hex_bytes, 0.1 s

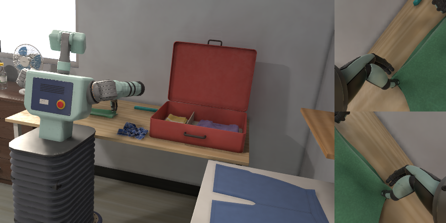R -334 718 2129, 0 100 0, 16 0 99, 22, tips 13 22 104, 18 57 105, 3 57 106. L -542 716 2183, 0 100 0, -34 0 -94, 24, tips 13 -21 104, 17 -58 105, 3 -57 105. Base. Camera 748, 2 31 95, 100 -8 0

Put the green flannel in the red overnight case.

7FD80C7FC8008008009568007DB7FF8008228018008278027FC7F28058008008009338008208008007DD8008007E3800800800800
